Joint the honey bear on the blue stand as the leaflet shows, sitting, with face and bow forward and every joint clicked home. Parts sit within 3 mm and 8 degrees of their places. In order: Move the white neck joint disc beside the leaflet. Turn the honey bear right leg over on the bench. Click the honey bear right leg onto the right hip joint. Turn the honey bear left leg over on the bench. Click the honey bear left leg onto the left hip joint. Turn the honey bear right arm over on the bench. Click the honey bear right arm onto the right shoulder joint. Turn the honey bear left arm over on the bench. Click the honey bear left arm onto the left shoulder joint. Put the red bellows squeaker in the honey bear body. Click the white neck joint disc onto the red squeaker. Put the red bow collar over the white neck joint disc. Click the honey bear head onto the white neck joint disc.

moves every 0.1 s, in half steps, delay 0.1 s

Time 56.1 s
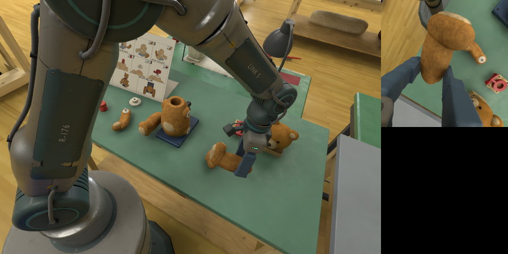C548 R544632336493600499512502599049e477510310

R406496573565446516500
R415506577565446516500
R428520583565444516500
R442536587565444516500
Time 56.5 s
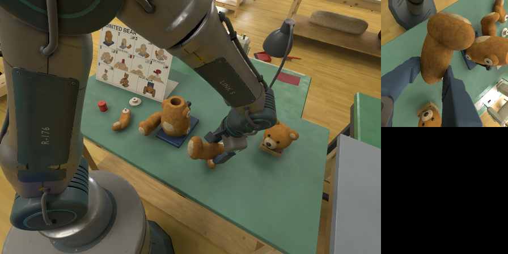C548 R525631350477591535478460589049e473508306

R458554591563448517500
R474566591559452514500
R486568584551458512500
R494562570543466510500
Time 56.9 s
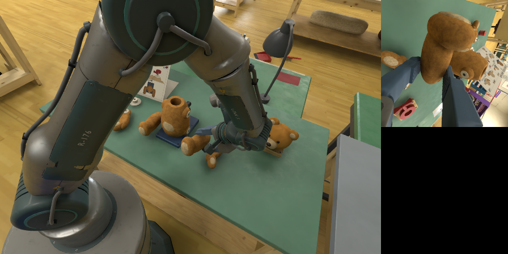C548 R516641368452568555457427553049e494521314

R498544545529478506500
R500526523515488503500
R500510512507496500500
R500506507504498500500
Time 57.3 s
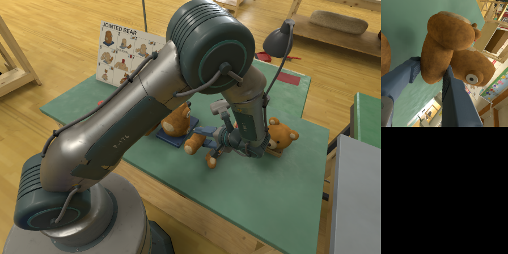C548 R515651378438553558454416528049e508536322

hold
hold
R500498500
hold
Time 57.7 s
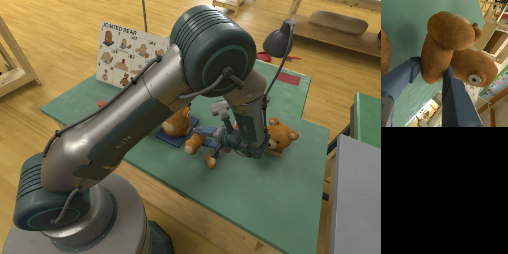C548 R515652379438552559454415526049e509537323

hold
hold
R490504494
R483512491502498499500
R479514491
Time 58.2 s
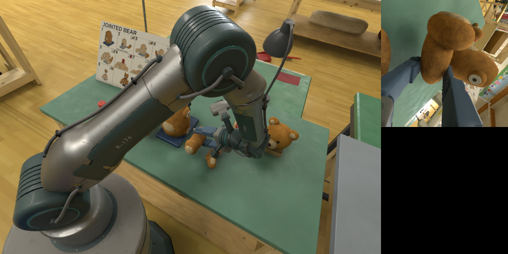C548 R515652379438552559454415526049e509538323

R482510492502500499500
R483504498
R485500502
R482498506
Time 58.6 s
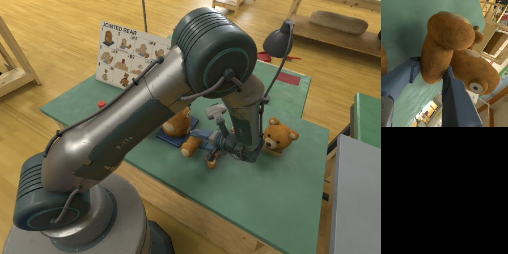C548 R512655378438552559453415525049e510538323

R482498508
R478496510
R474498511
R475498510
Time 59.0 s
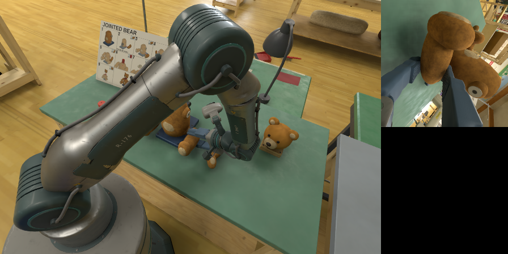C548 R509655380438552559453415525049e508537324

R478496510
R478496510
R482496508
R490496503
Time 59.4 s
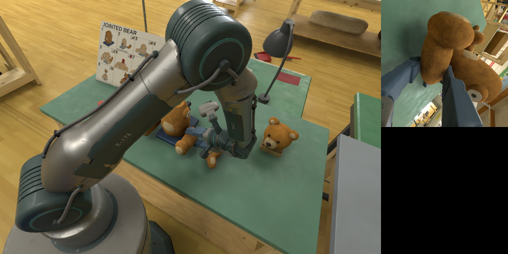C548 R507655381439553559452416526049e507536325

R499496498
R504496495
R508496493
R509496495
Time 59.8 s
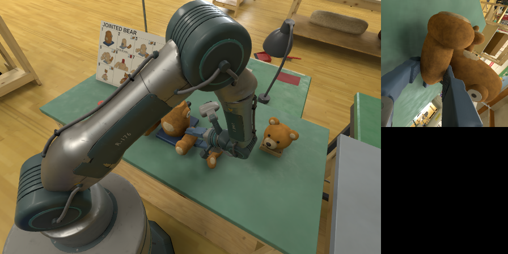C548 R507655381438552558453416525049e507537325

hold
hold
R501496497
R497496499499502498512
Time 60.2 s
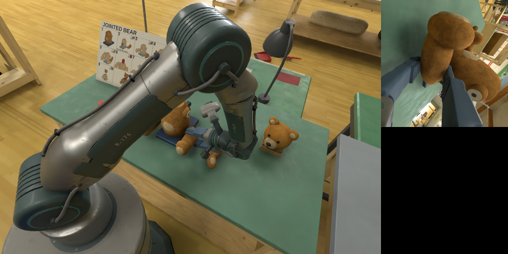C548 R507655381437551559453415524049e508538325

R496496500
hold
hold
R499496498
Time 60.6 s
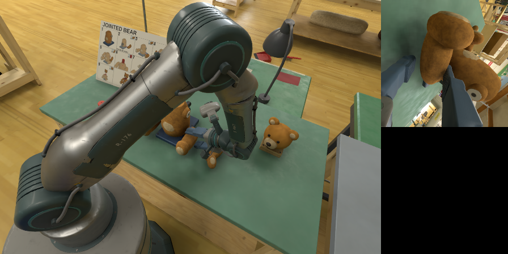C548 R507655381437551559453415524061e508537325

R502494496
R507488492
R516478479
R524468470
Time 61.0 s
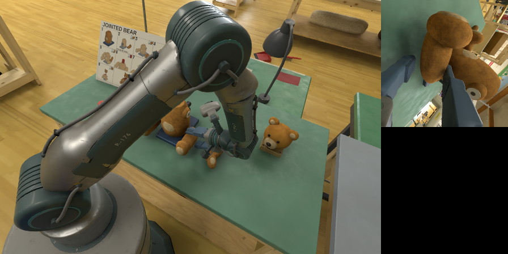C548 R508654380438552559453415525061e508537324

R534462462
R535462464
R527470471
R516480479
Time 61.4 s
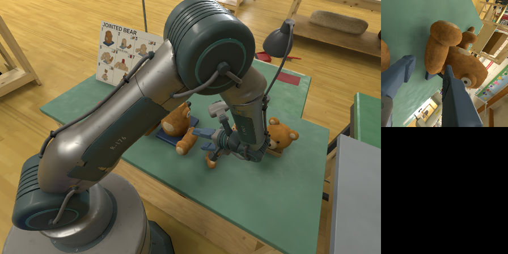C548 R514648374438552559453415525061e507534319

R506490490
R501494495
hold
hold
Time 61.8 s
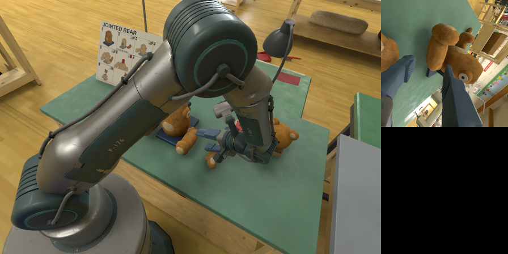C548 R517646371438552559453415525061e507533317

hold
R488492495499498498500
R476482491495496496500
R453466483492492491500
R433452476488488486500
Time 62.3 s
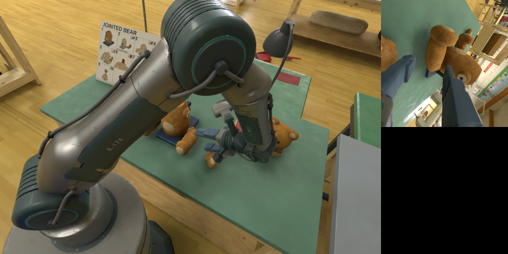C548 R515644371438553557452416525061e505531316

R411440470484484484500
R399434468482482480500
R387438473478480478500
R383446482476476475500
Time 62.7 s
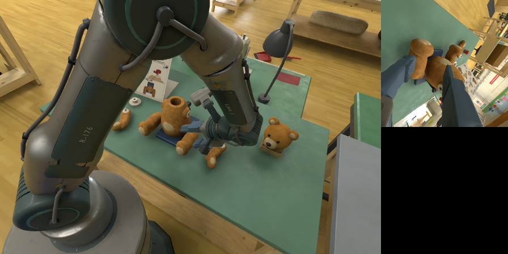C548 R499634366439565546440425528061e486516314

R381460497473474474500
R380472512472472472500
R379486526470472471500
R380498537470472471500
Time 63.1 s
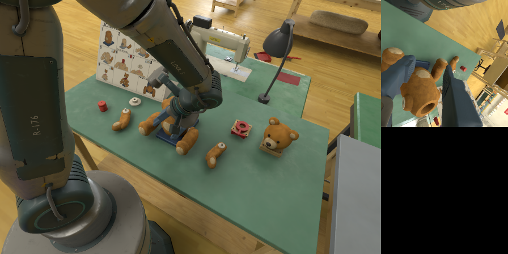C548 R476626364448582523423443529061e457504310

R387514549472472472500
R395526558473474474500
R404538569474476476500
R412548576476476475500
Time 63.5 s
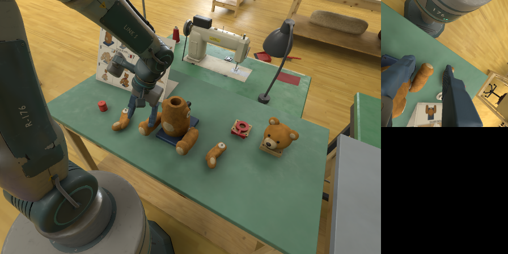C548 R454628373465593496408466522061e446503314

R425558582478478478500
R434564586479480480500
R445572589483482482500
R453576590486484483500
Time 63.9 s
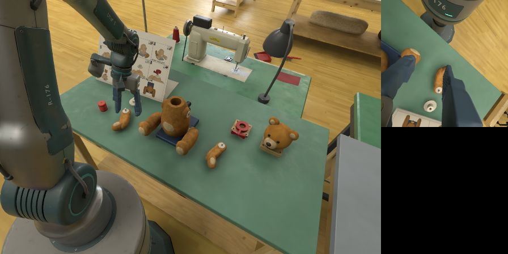C548 R439639389483596476402486511061e442510338

R461572580487486485500
R468560569489488488500
R479540544493492492500
R491522524498496497500
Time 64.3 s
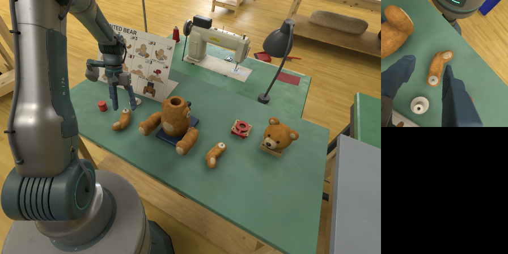C548 R431653406497593464400498501061e434525361

R496510509
R499506505500500500500
R498504504
hold
